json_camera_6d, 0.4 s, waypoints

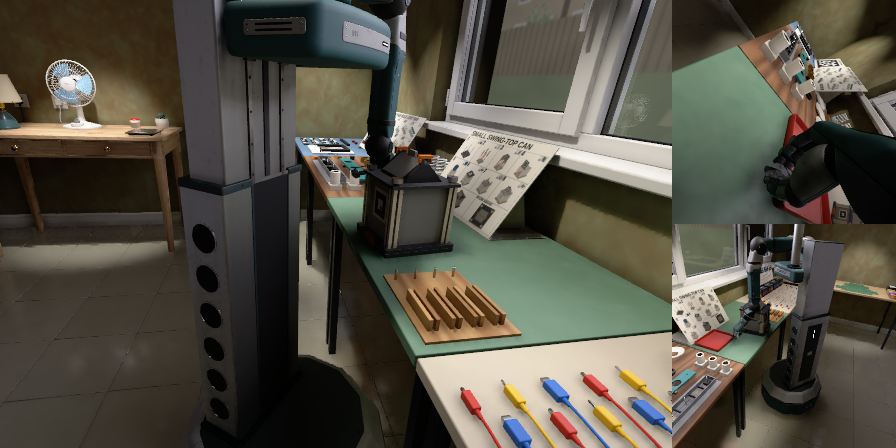R 171 -67 1169, 26 91 32, 11 -35 93, 15, tips 16 32 124, 23 63 125, 6 62 124. Base. Camera 1095, 5 -93 -36
{"arm": {"position": [0.171, -0.067, 1.169], "rotation": [-0.960, 0.206, 0.188, 0.107, -0.352, 0.930], "gripper": 0.015, "thumb": [0.016, 0.032, 0.124], "index": [0.023, 0.063, 0.125], "middle": [0.006, 0.062, 0.124]}, "base": [0.000, 0.000, 0.000]}

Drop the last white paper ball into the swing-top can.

{"arm": {"position": [0.177, -0.145, 1.139], "rotation": [-0.960, 0.203, 0.192, 0.111, -0.352, 0.929], "gripper": 0.014, "thumb": [0.016, 0.032, 0.123], "index": [0.023, 0.063, 0.125], "middle": [0.006, 0.061, 0.124]}, "base": [0.000, 0.000, 0.000]}
